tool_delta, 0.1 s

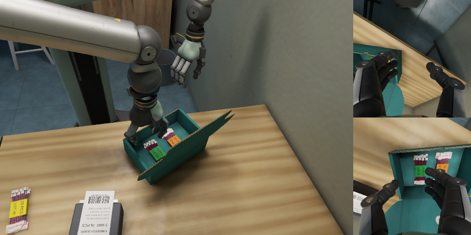R -42 589 403, 0 100 -1, 78 0 63, 53, tips 0 -36 145, 23 35 147, 0 34 146, -23 35 147. L 90 562 645, -2 98 -19, 77 14 62, 60, tips 0 40 145, 23 -38 146, 0 -38 147, -23 -38 146. Base. Camera 1515, 7 77 63, 100 -9 0

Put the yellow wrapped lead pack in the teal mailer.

R511463491500500502507t500496500i500504500m500505500r500504500 L500500500500500500501t500500500i500500500m500500500r500500500 B500500500
